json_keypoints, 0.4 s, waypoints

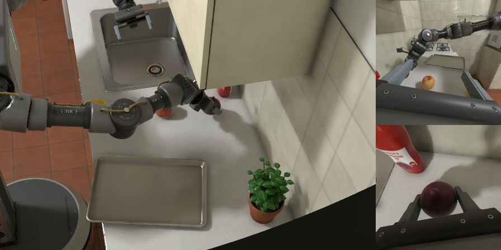R 799 -92 54, 57 27 -78, 42 -91 0, 72. L 555 148 245, 3 -100 -7, -97 -1 -24, 110. Camera 323 -1358 1510, 19 62 -76, 97 -24 5
{"right": {"points": [730.1, -123.8, 147.5, 779.7, -50.4, 54.6, 818.0, -133.5, 54.4]}, "left": {"points": [551.4, 267.6, 253.0, 491.8, 147.2, 229.1, 618.0, 148.7, 260.3]}}

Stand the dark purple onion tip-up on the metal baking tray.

{"right": {"points": [723.9, -134.5, 185.4, 774.8, -64.4, 92.3, 810.1, -140.9, 92.2]}, "left": {"points": [550.4, 267.2, 253.7, 490.9, 146.7, 229.7, 617.0, 148.3, 261.0]}}
